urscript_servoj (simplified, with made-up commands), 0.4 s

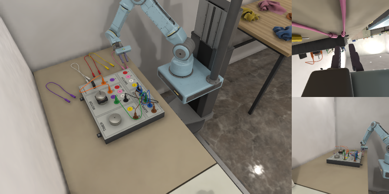R joints 56 41 13 112 7 86 2, 394 -189 47, 4 83 -56, -100 5 1, 20. Torso joints 428. Base. Camera 796 850 918, -32 -59 -74, -87 49 -2
servoj([0.9846, 0.7175, 0.2265, 1.9505, 0.1210, 1.5020, 0.0336])
rq_move(185)
set_torso([0.428])
set_base([0.000, 0.000, 0.0000])

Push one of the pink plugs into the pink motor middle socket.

servoj([1.0100, 0.7339, 0.2184, 1.9816, 0.2061, 1.4693, 0.0270])
